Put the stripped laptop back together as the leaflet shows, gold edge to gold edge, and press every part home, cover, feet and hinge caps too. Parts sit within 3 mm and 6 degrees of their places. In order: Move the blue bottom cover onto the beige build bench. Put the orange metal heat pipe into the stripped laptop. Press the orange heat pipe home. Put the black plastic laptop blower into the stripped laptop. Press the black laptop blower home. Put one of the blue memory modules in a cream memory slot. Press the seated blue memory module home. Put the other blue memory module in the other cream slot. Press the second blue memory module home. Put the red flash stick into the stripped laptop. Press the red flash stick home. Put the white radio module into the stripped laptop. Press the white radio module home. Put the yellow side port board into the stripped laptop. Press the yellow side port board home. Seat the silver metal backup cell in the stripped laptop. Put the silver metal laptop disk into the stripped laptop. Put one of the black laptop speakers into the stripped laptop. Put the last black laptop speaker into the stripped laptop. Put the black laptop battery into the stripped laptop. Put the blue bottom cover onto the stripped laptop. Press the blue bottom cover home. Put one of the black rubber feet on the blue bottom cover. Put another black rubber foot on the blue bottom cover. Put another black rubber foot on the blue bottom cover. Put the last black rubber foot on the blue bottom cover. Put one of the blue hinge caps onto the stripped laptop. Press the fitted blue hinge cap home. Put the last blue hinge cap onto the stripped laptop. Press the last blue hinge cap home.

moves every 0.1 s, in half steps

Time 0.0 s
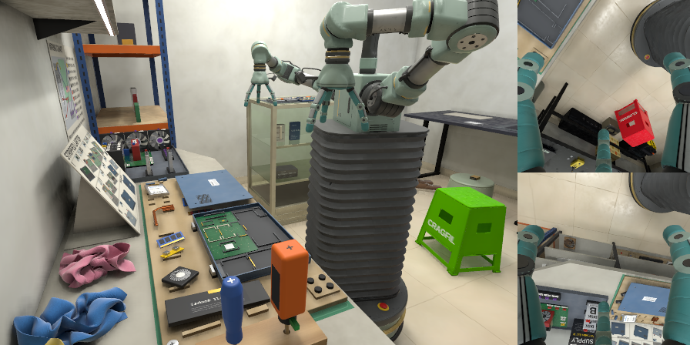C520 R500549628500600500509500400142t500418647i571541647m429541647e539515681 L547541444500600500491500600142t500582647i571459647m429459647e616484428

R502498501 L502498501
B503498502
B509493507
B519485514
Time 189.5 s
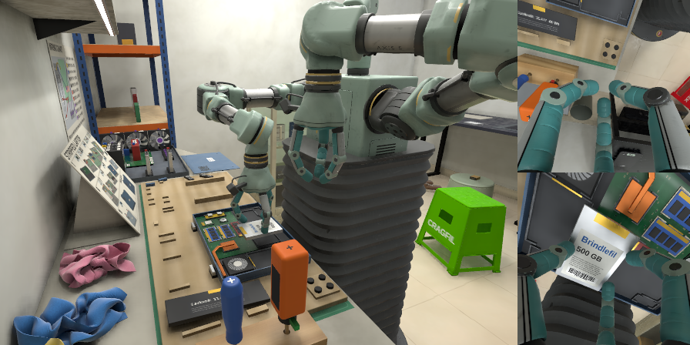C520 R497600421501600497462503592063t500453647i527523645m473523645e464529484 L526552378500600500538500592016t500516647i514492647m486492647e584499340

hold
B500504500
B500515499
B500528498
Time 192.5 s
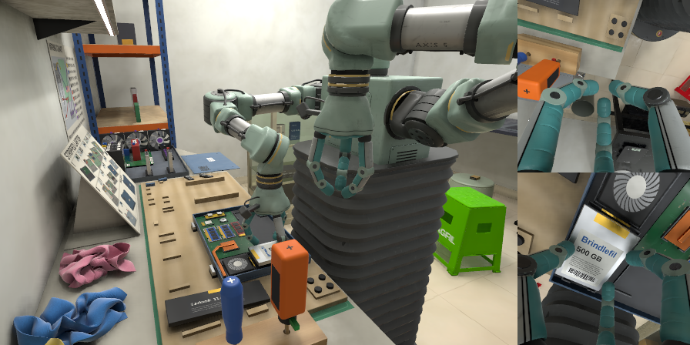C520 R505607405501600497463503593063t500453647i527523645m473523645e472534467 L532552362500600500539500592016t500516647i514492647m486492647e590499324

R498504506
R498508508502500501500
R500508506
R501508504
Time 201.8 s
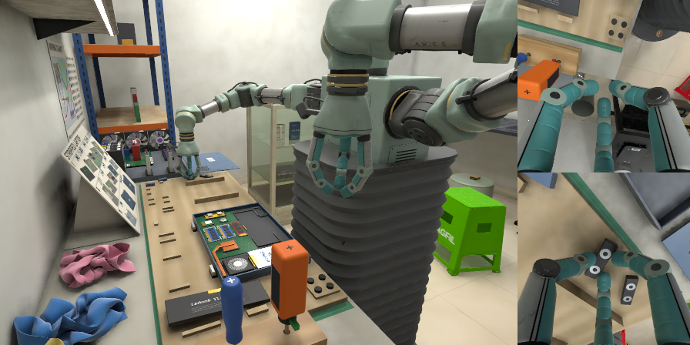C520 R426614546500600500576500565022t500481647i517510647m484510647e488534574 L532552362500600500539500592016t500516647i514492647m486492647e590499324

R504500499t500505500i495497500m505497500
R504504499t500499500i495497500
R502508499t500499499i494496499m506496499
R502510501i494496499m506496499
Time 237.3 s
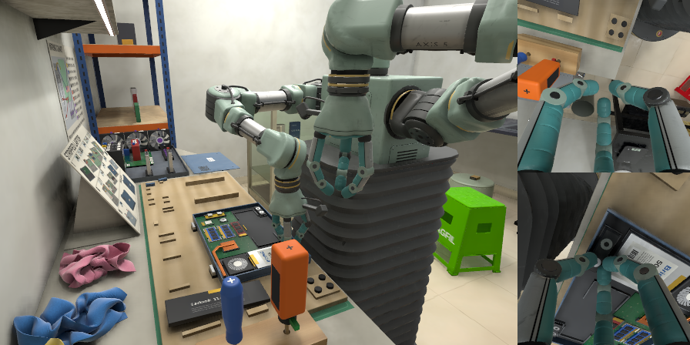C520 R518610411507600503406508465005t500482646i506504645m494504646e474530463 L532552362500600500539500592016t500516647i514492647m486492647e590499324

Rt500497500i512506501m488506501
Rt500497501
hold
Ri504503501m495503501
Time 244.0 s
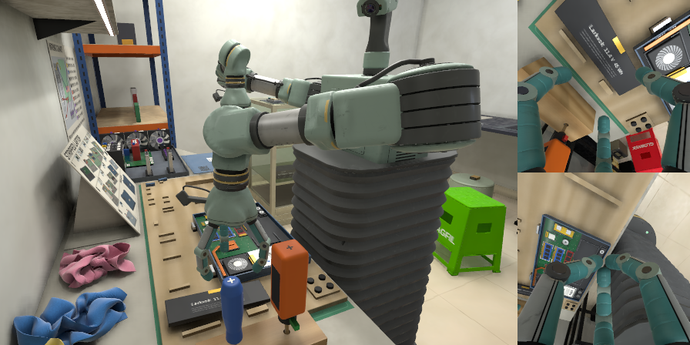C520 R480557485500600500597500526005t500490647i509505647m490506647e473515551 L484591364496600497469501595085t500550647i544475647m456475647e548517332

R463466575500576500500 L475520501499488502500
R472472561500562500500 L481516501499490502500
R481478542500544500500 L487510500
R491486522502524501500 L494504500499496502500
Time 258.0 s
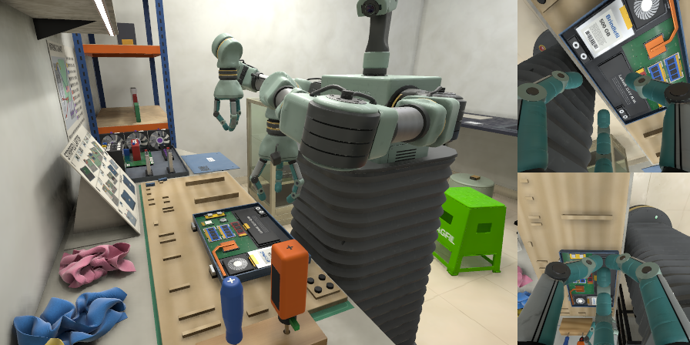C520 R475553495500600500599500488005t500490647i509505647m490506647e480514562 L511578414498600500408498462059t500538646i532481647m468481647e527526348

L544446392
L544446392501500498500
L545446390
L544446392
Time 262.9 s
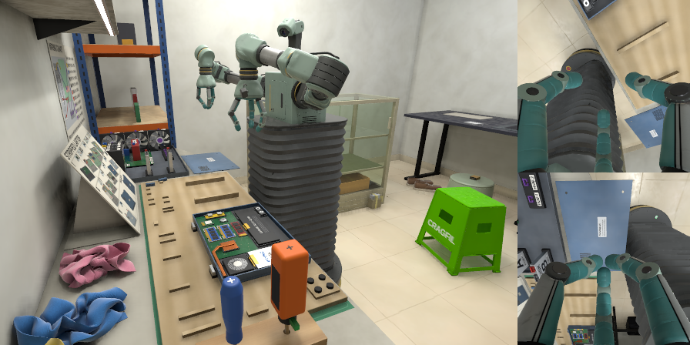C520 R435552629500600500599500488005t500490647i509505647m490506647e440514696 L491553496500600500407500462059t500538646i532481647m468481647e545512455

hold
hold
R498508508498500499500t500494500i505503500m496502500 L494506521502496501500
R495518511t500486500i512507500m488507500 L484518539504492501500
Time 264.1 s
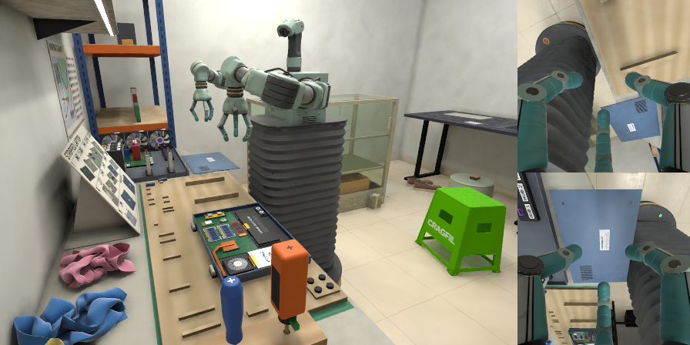C520 R428571639504600492599495489059t500462647i533519647m468519647e449526708 L476569527498600508417503444059t500538646i532481647m468481647e513523463

R477564535490500497500 L453554603512480503500
R477564535490498497500 L455554604510480503500
R478564533490500497500 L456552602510480503500
R478562531490498497500 L456552602510482503500
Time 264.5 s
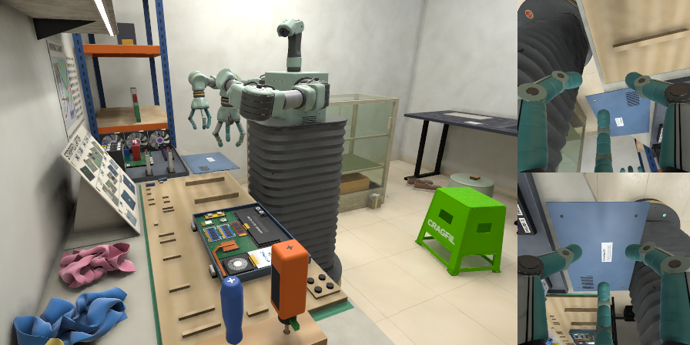C520 R424581644506599487599492490060t500462647i533519647m467519647e454531714 L468577543496599513423505436059t500538646i532481647m468481647e496532473

R481562528492500498500 L456552602510480501500
R484562527492500498500 L456554602510480503500
R487562521492500498500 L457556598510480503500
R491560518492500498500 L459560590510482503500
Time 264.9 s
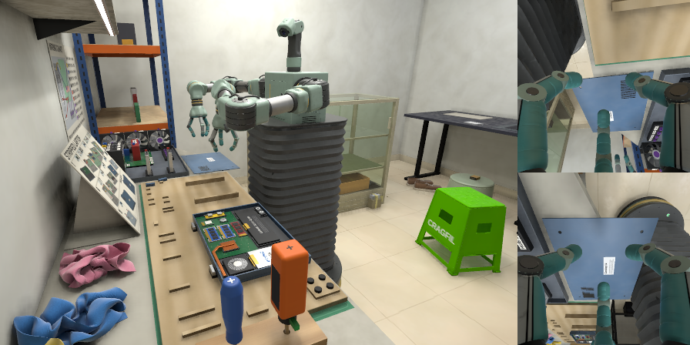C520 R420594649509598481599489491060t500462647i533519647m467519647e458534716 L459588563493598518432509427059t500538646i532481647m468481647e484542486

R495556511492500498500 L467568576510484503500
R498550508494500498500 L474574559510484503500
R499540502494498498500 L485572535508486502500
R500530500 L495560517506490502500
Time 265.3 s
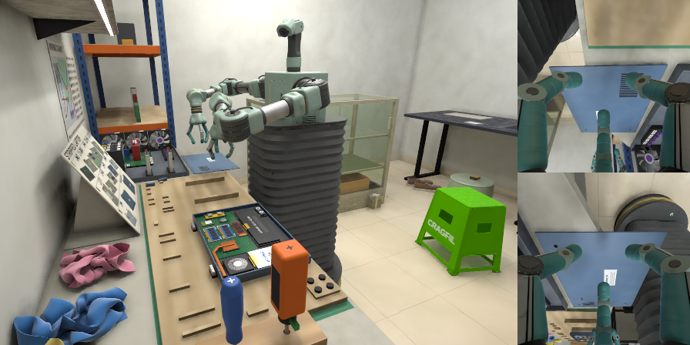C520 R419602651510597478599488492060t500462647i533519647m467519647e459536717 L454599574491597522439512422059t500538646i532481647m468481647e480554495

R502516499 L501536504504494501500
R502506499 L502516501
hold
hold
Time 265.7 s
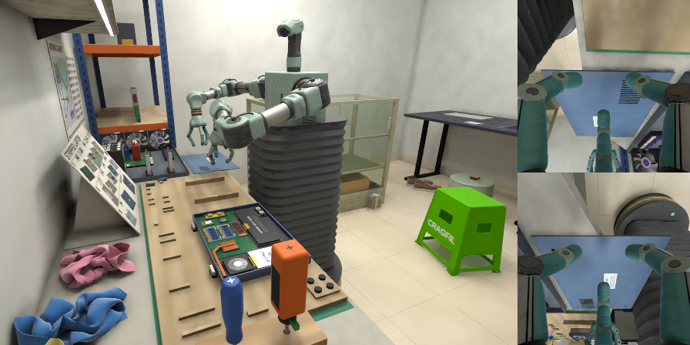C520 R419606651511597476599487493060t500462647i533519647m467519647e458537717 L453606575489597524441513420059t500538646i532481647m468481647e482558495

hold
R499518502 L497518503498500501500
R494538505498502501500 L492538506
R494552505 L491550510498502501500
R497550503498502501500 L491548508498502501500
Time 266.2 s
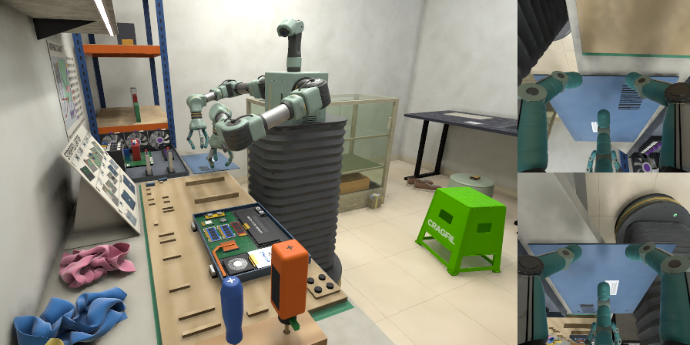C520 R418611652510596476599487492060t500462647i533519647m467519647e458538717 L452611576489597523441512420059t500538646i532481647m468481647e482561497

R501540498 L494538507
R504530495 L498528506499500502500
R507516492 L498516508
R508506488 L499508510
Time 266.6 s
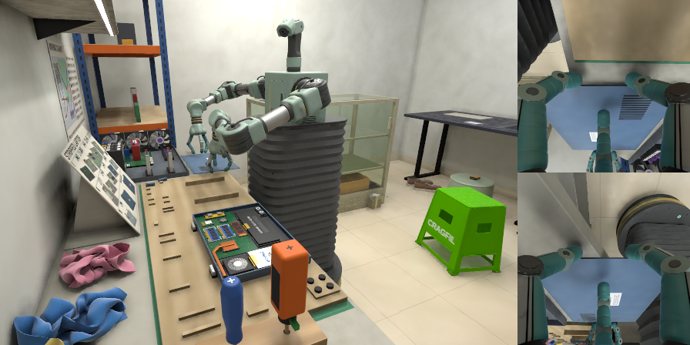C520 R417617652509596475599488491059t500463646i533519647m467519647e458540716 L451617577489597522441511420059t500538646i532481646m468481647e482564499

R511506482 L496502513
R510506480 L494502515
R509504482 L494502515
R511504482 L494502513i500498501
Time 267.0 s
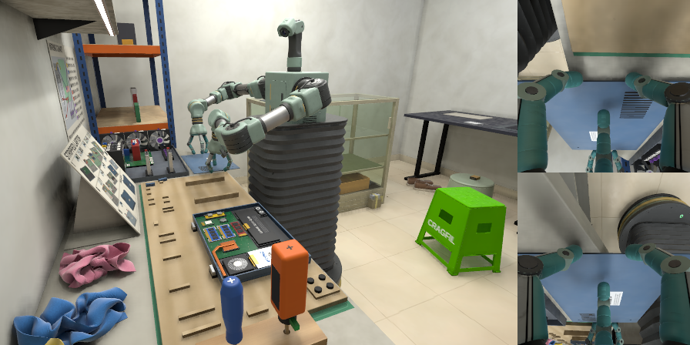C520 R418617650508597475599489491059t500463646i533519647m467519647e457540715 L450617579489597522441511420059t500538646i533483646m468481647e481564501

R510504486t500499501 L497502512i500497501
Rt500499501
hold
Li498497501m501501500
Ri498503499 Lt500496500i493500500m505503499
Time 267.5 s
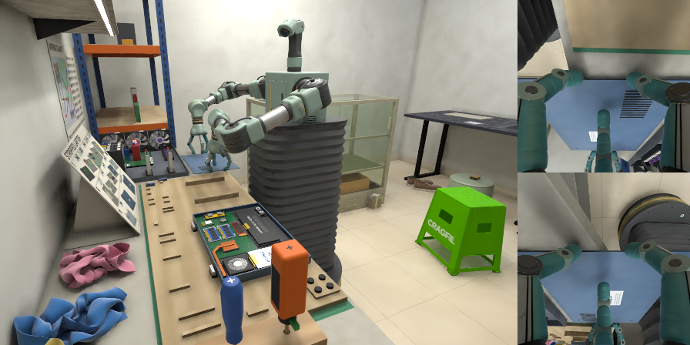C520 R418617649508597476599489490060t500462646i534517647m467519647e457540715 L450617580489597521441511420061t500539646i534484646m468481647e480564502

R507502490i497503499 L498500506t500492498i489503498m510506497
R507484490 L498484506i489503498
R508464488499496496500i496504500 L499462502t500493499i491502498m503502499
R511442478e491482495 L502442492504502501500t500495499i494500499m498499501
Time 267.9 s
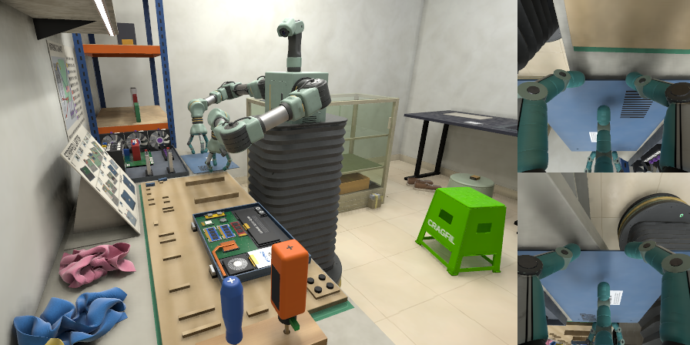C520 R418615649508597476599489490061t500460647i535516646m467519647e457540715 L450615580490597521441511420052t500538646i532485646m476486644e480563502

R518432466499498496500t500502500 L511434478t500496500i496499500m495497502
R531442443t500503500i495506500 L524448455504502501500i497498500
R542462421i495507500 L532464432t500497500i498498500m496498501
R547480405t500504500 L537482417
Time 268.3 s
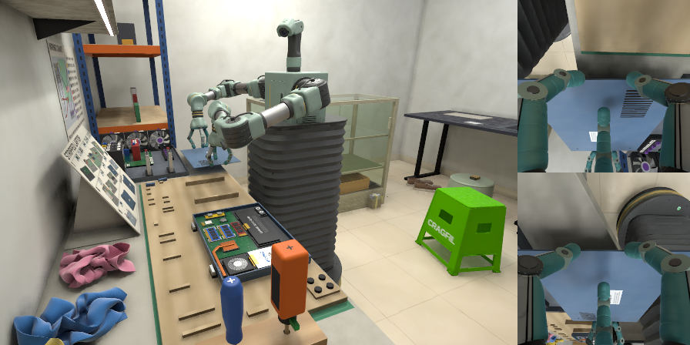C520 R422607642510597476599488490061t500460647i534517647m467519647e454538714 L453607573490597522441512420056t500539647i533485646m472484646e482558495

R549486398t500503499i494507499 L537488409i498497500m498499500
R549490398t500503499i494507499 L537492409t500497499m498499500
R551490398t500503499 L539492409
R551490398 L540494412m499499500
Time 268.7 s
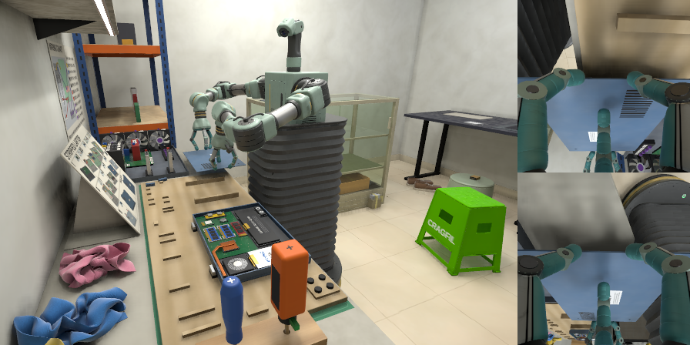C520 R428605626510597476599488490060t500462647i534519647m467519647e446540706 L459606557490597522442512420059t500540647i534486646m469483646e494556480

R551490398499500498500i494506499e441516424 L539494411501504502500
R551490398e441512418 L539494409t500495499i495497500m502501500
R549490398 L537492409t500493499i493498500m504502499
R547490397498498499500 L535492408i492498499
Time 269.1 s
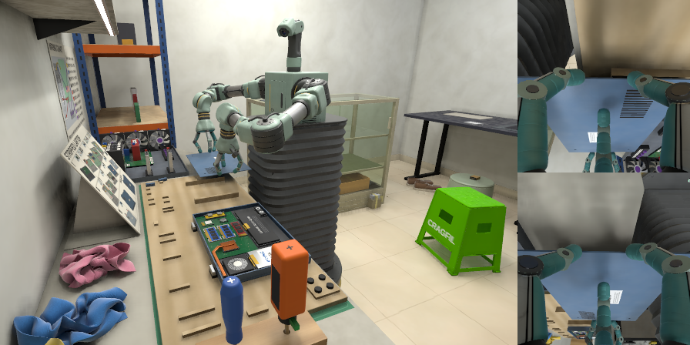C520 R436604610510597477599487489060t500462647i534519647m467519647e437542693 L466606540490597522441512420058t500540647i534486646m471483646e508554468

R542490398 L533492410i493498500
R534492397 L525494409t500495499i495497500m499500500
R528492398i494506499 L516494411m498499501
R517494399 L505494412501504502500t500496499i496496500
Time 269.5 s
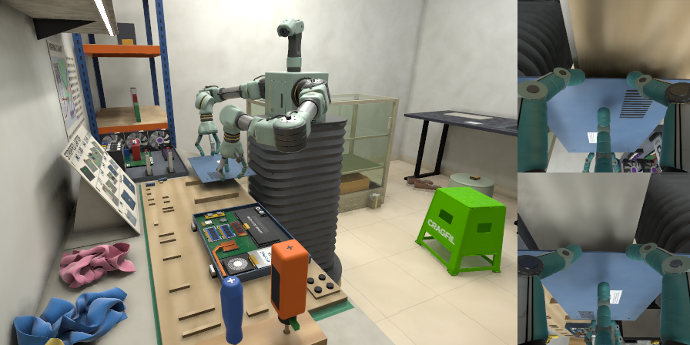C520 R441604594509597477599488489060t500462647i533519647m467519647e429545677 L470605524490597522441513420057t500540647i534486646m472484645e524551460

R508494400 L496494413m498499500
R501494411498500499500 L491494424i495497500m501500500
R501494427i494505500 L490496441t500496499m501500500
R501494452t500503500 L493494467i496496500
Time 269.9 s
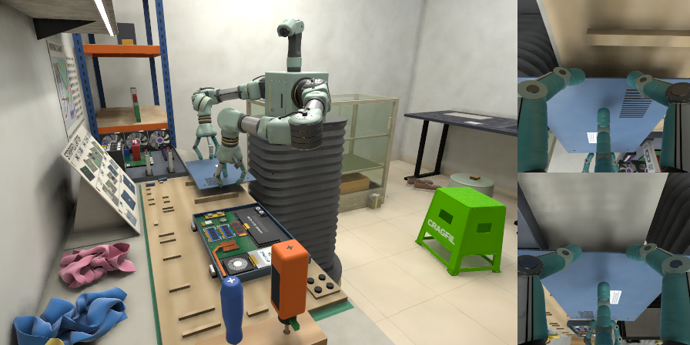C520 R441604579509597477599488488060t500462647i533519647m467519647e425546662 L470605509491597523440513421058t500540647i534487646m471483646e533548456

R503494474496498499500 L495494488m499500500
R503494488i494505499
hold
Rt500503499
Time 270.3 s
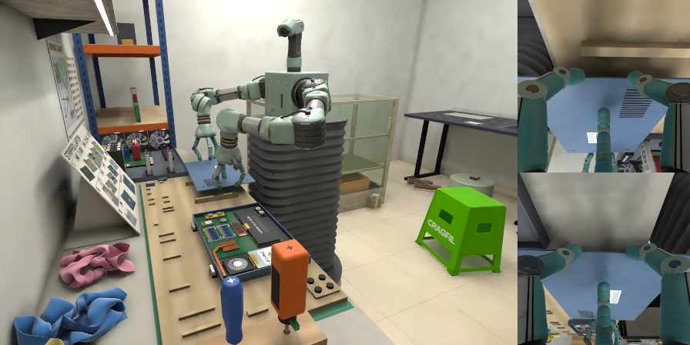C520 R441603577510597477599487488060t500462647i533519647m467519647e424547659 L469605507490597522440512421059t500540647i535487646m470483646e535547456

Lt500495499i494497500m502501500
Li493497500 B500504500
Ri494504499 B501511500
Li494497500 B502520500
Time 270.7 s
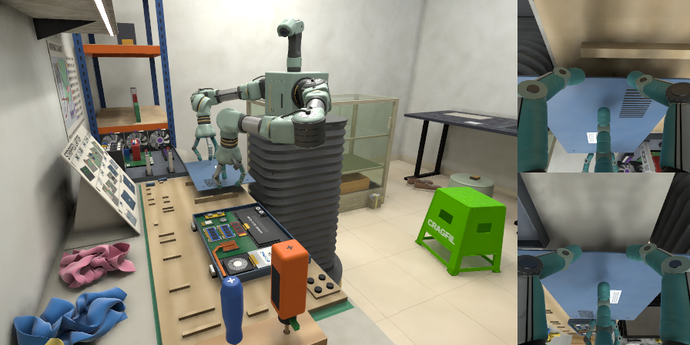C520 R441603575510597476598487488060t500462646i533520647m467519647e425547658 L470605506490597522440512421057t500540647i535487646m472484646e535547454

B503528500
L501498502t500496500i495496500m499499501 B504535500
Rt500504500 B505542499
Lm499499500 B506549499
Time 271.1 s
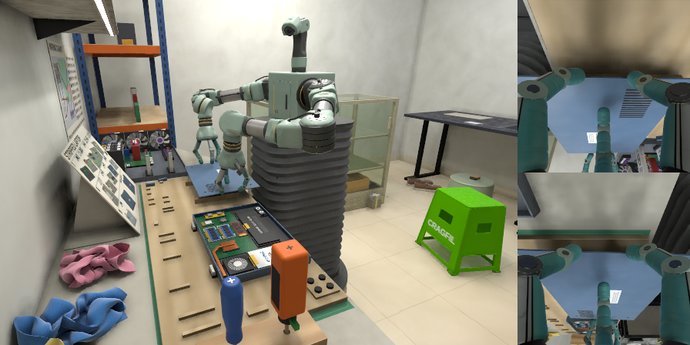C520 R445603561510597477598487488060t500462647i533519647m467519647e429547644 L474605491490597522440512421058t500540647i535487646m471483647e539547440

B506554499
B507559500
Li496496500 B507563500
Rt500504499 Lt500497499 B507566500
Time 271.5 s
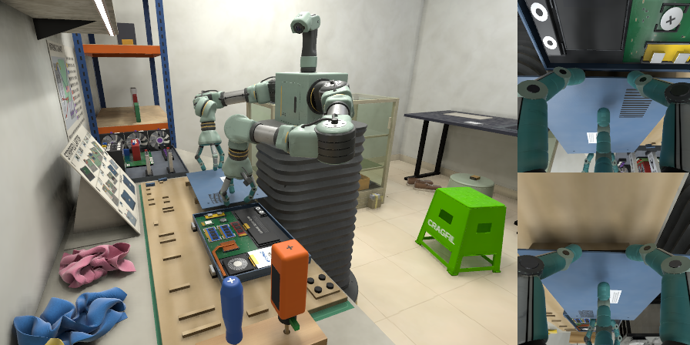C520 R452603538510597477598487488060t500462647i533519647m467519647e436547621 L480605468490597522440512421058t500540647i535487646m471483646e546547417

Ri494503499 B508568500
Lm499500500 B508569499
B508569499
B507568500
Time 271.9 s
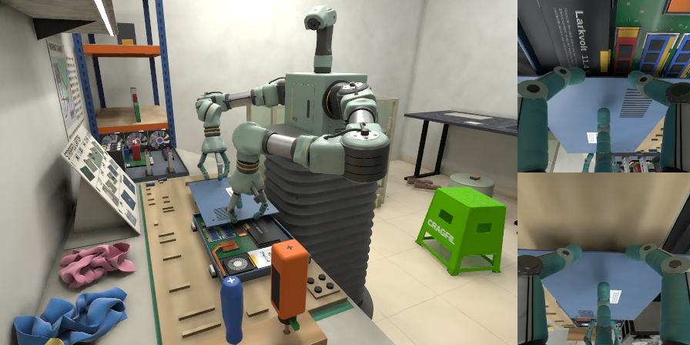C520 R460603510510597477598487488060t500462647i533520647m467519647e444547593 L488605440490597522440512421059t500541647i535487646m470483646e553547389

B507566500
B507563499
Ri495503498 B507559499
B506554500
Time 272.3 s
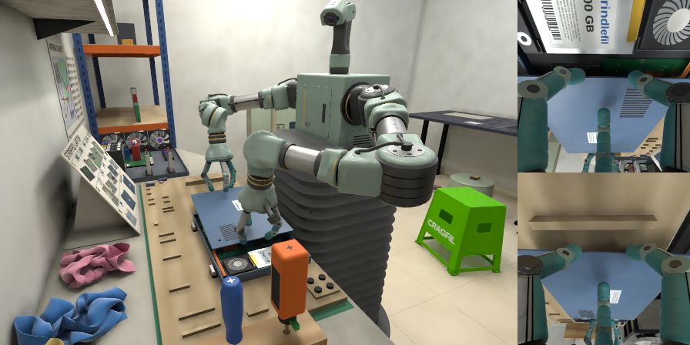C520 R467603487509597477598487488060t500462647i533520647m467519647e452547567 L495605417490597523440512421059t500541647i535487646m470483646e561547363

B506548500
Ri495502499 Lt500495499i495496500m501500500 B505542500
Li494496500 B504535500
B503528500
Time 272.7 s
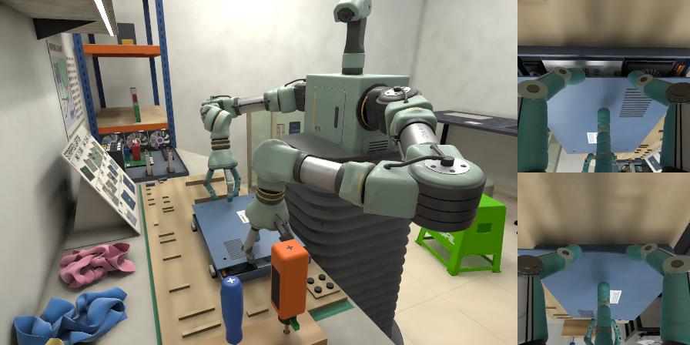C520 R473603466509597477598487488060t500462647i533519646m467519647e457547550 L501606396491597523440513421059t500541647i535487646m471483646e566547345

Ri495502500 B502520500
Li495496500 B501511500
hold
hold
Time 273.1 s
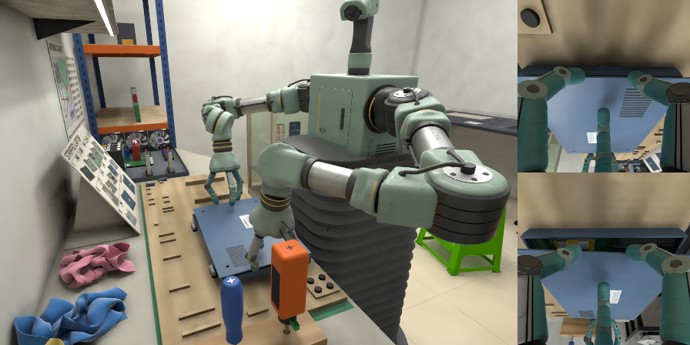C520 R475603461509597477598487488060t500462647i533519646m467519647e458547545 L503605391490597523440512421059t500541647i535487646m471483646e567547340

Rt500505499 Lt500496499
Lm499500500
Lt500496500
Ri494502500
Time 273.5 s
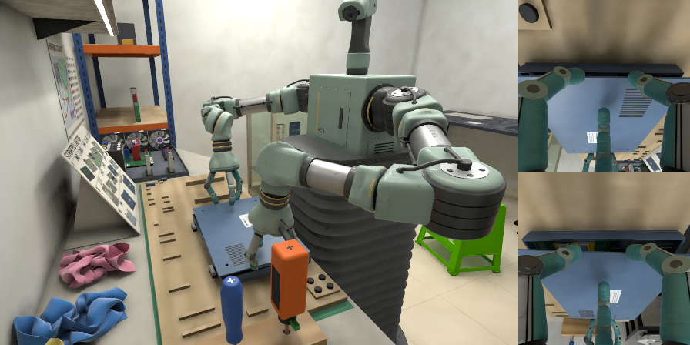C520 R474603462510597477598487488060t500462647i533519646m467519647e458547544 L502605391490597522440512421059t500541647i535487646m471483646e567547340

Lm501500500
hold
Lt500496499
Ri495501499
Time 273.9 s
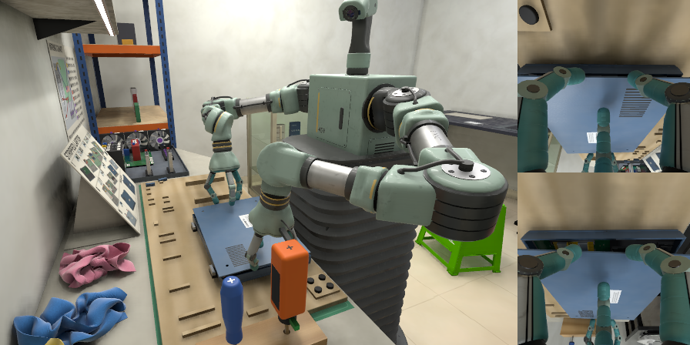C520 R474603461510597477598487488060t500462647i533519647m467519647e458547544 L502605391490597522440512421059t500541647i535487646m471483646e567547340

Lm499500500
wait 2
R503498497496496501500 L500496513501502502500
R502502499 L500496515499500504500
R502506501493496502500 L501496517i495495500
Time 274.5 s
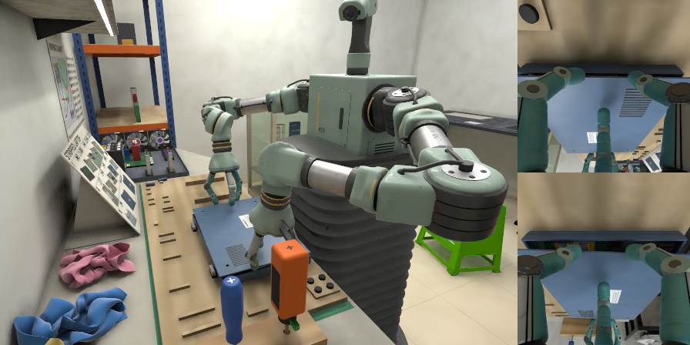C520 R474604461509597476598487488060t500462647i533519647m467519647e458547545 L503605392489597521440511421059t500541647i535487646m470483646e568548340

R501508502493496502500t500506499 L501498519497500503500
R503510503493496502500 L501500519497500503500
R502508501 L501502517
R503508497496496501500 L500504513
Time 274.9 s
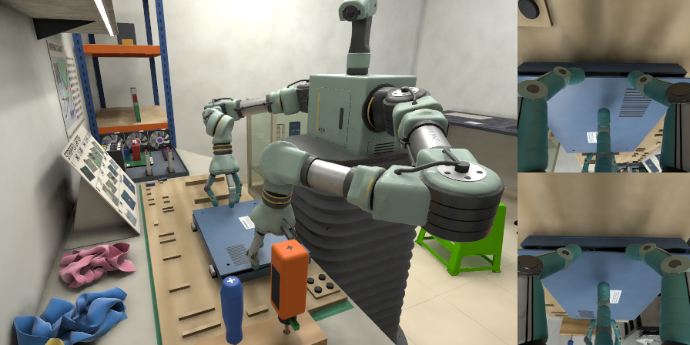C520 R474606462509596474599488489060t500462647i533519647m467519647e459549547 L503606393488597519441509420059t500541647i535487646m470483646e567548340

R504506495 L499504510
R506504495 L499504510
R506502495 L499502510
R506502495 L499502510
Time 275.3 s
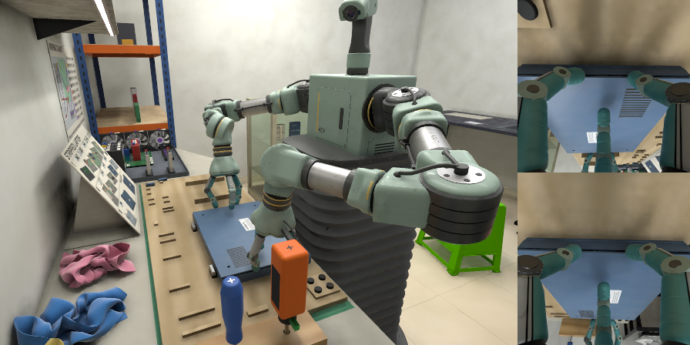C520 R474608462509596474599488489060t500462647i533519647m467519647e459550547 L503608393488597519441509420059t500540647i535487646m470483646e567549340

R504502495i495501498 L497502510
R504502495 L497502510
R504502495 L497502510
R504504495 L497504510
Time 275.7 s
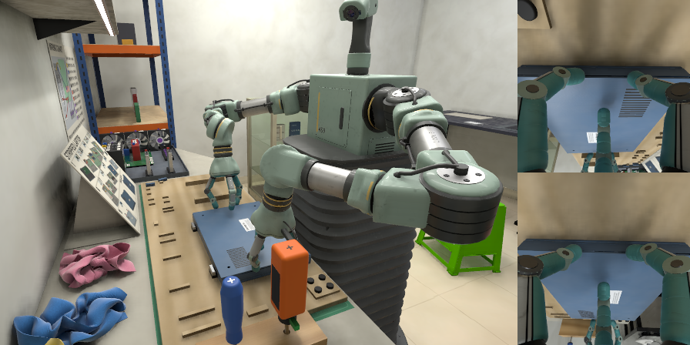C520 R474608462508596474599489489060t500462647i533519646m467519647e459550547 L503608393488597519441509420059t500540647i535487646m470483646e567549341

R504504495 L497506510
R504506495i495501500 L497508510i495496500
Rt500506499 Lm501500500
Ri495500500 Lt500496500i494497501m501501500
Lt500495499i493498500m502501499
R500498500500500500500i495500501 L500498500500500500500
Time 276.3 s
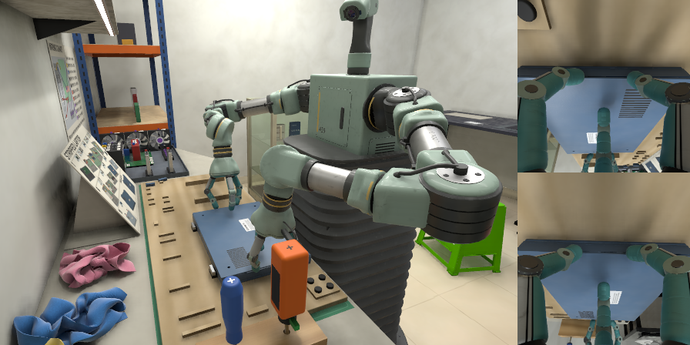C520 R474608463508596474599489490060t500463646i533520646m467519647e459550547 L503608393488598519441508420058t500540647i535486646m471484646e566549341

hold
Rt500505499i495499501
Rt500503499 L501498504
Rt500502499i496498500
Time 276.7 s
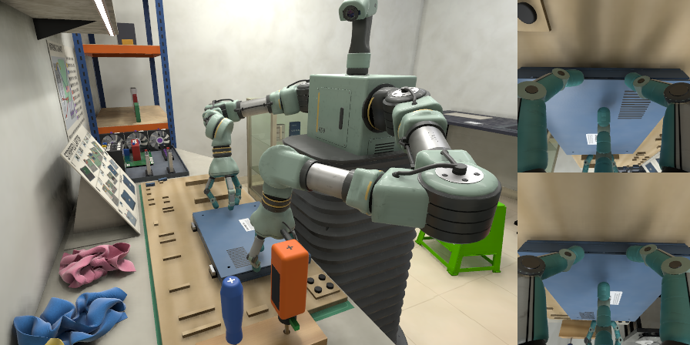C520 R473608463509596475599488489058t500465646i532521647m467519647e459550547 L503608392489598518441508420055t500537646i534484646m472484645e566549341

Rt500501500i497497500
R501500502t500501500 L501498502t500499500i495499500m500500501
R497500512t500501500 L504498493i496498500m499499501
R494500519t500500499 L508498486502502501500
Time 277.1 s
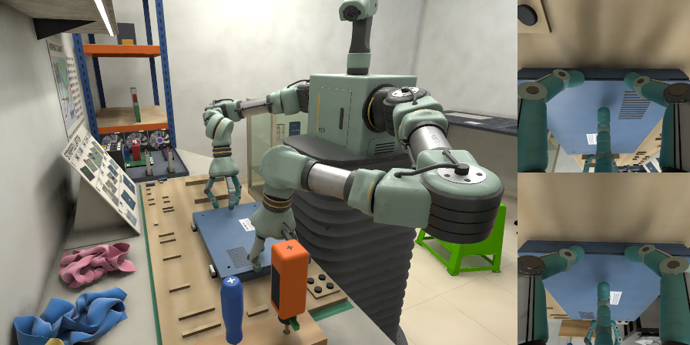C520 R473608463509596474599488490056t500465646i530519647m467519647e459550548 L503608392489598519441508420054t500536646i532483646m472484646e567549340

R490500526t500498500i499498500 L511498478504502501500t500502501i500497501m495497501
R493492525500500500500t500497501i502500500 L510492480
R497480516i503501500 L508480486504502501500
R504470501501502498500i503501500 L501472498
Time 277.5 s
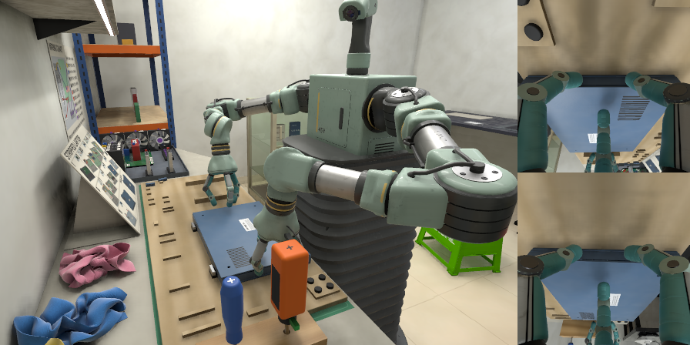C520 R472607467509596474599488490058t500462647i531519647m467519647e460549552 L505607388488597521440510421059t500538647i532482647m467481647e571548339

R511472484 L494472515504502499500
R517478472 L487478531504504499500
R520486460502500499500 L483486543504504499500
R518496459 L483496545
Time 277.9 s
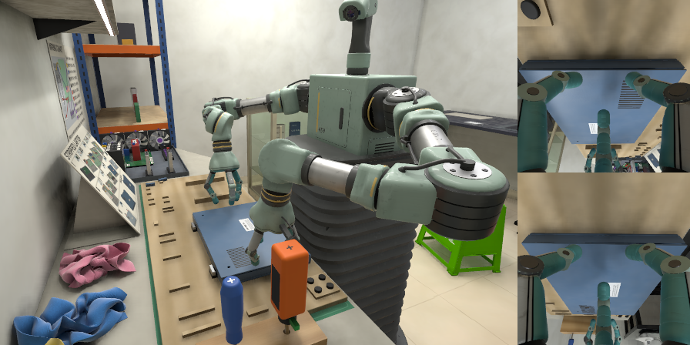C520 R474604462509596475599487489059t500462647i533519647m467519647e459548547 L502604393489597523438512422060t500538647i532481647m467481647e568547340

R515510469 L488510534502502501500
R509518484 L494516519
R506514495 L500514508
hold
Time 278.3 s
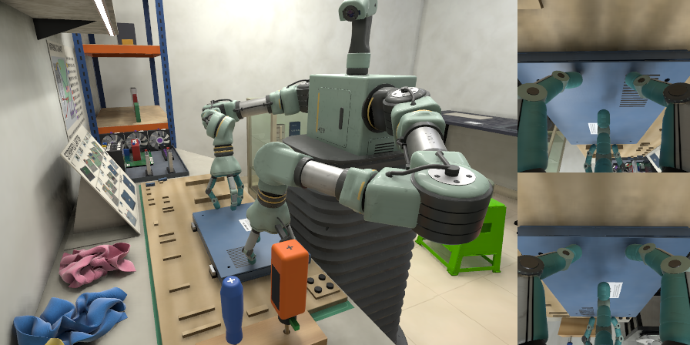C520 R476606458510596475599487489059t500462647i533519647m467519647e458550542 L501606397489596524438512423060t500538647i532481647m467481647e564549341

hold
hold
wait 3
R499498504
hold
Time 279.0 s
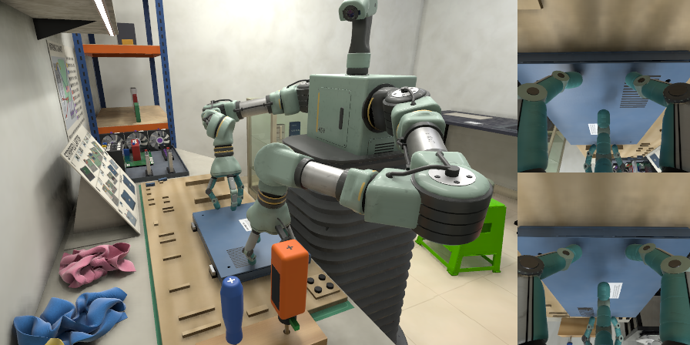C520 R476607458510596475599487489059t500462647i533519647m467519647e458550542 L501606396489596524438512423060t500538647i532481647m467481647e564550341

hold
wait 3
R502500501 L502500501
R502502501 L502502501501500498500
R502504501500502500500 L502504501
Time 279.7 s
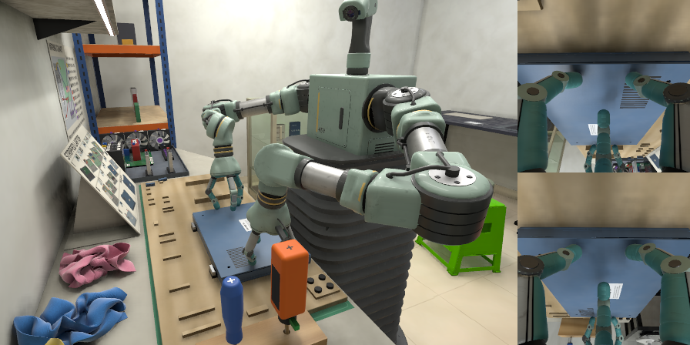C520 R475607459510596475599487489059t500462647i533519647m467519647e458550542 L501607396490596524438513423060t500538647i532481647m467481647e564550341

R501506502 L501506502
R501506502 L501506502
R501508502 L501508502
R502508501 L502510501i501500500
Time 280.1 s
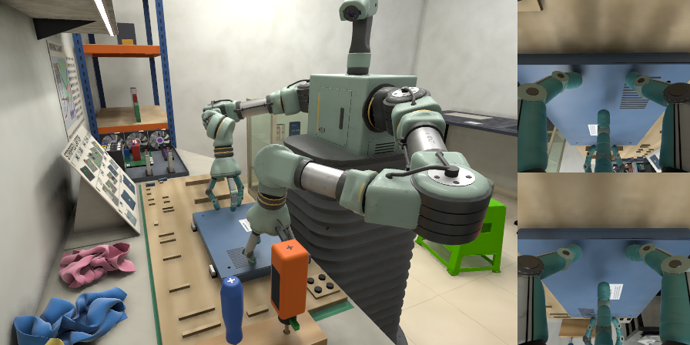C520 R476607459509596475598487488059t500462647i532519646m467519647e458550542 L501607396490597524438513423059t500538647i532481647m467481647e564550341

R502510501i501500500 Lt500501500
R502512501502500499500 L502512501
Ri502500501
Rt500499500 L502512501i502501501
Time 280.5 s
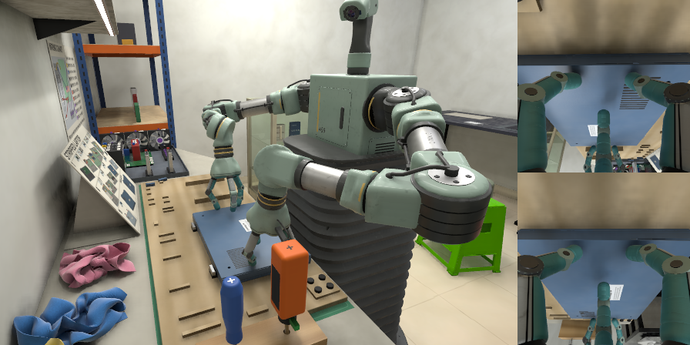C520 R475607459509597476598488488059t500463646i532520646m467519647e458550542 L501607396490597524438512423059t500537646i532480646m467481647e564550341

R502498501500500500500 L500498500
L501498502
R502498501498500499500
Lt500502501
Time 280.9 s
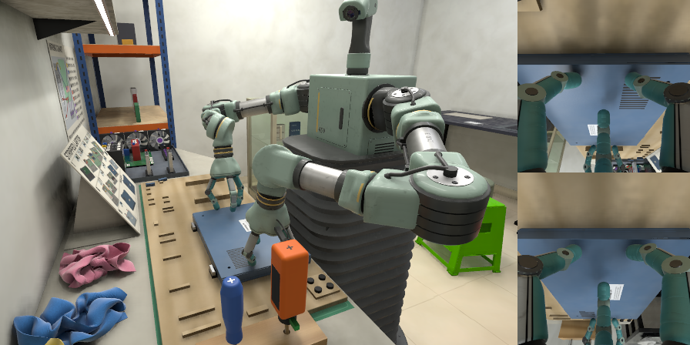C520 R475607458509597476598487488060t500462646i533519646m467519647e458550541 L501607396490597524438513423060t500537646i533480647m467481647e564550341

R501500502
Li502502501
R501496504 L502496501t500502500
R500482508 L505482497
